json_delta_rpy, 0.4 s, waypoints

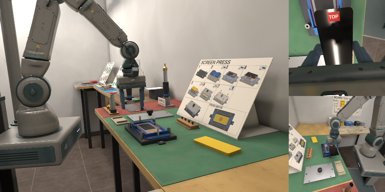R 421 69 98, 0 1 -100, -96 -29 0, 70. Base. Camera 430 -882 283, 4 99 -16, 100 -5 -6

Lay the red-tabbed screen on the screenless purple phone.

{"arm": {"position": {"x": 45.1, "y": -79.5, "z": -10.4}, "rotation": {"roll": -0.4, "pitch": -0.3, "yaw": 0.5}, "grip": 0.60}}
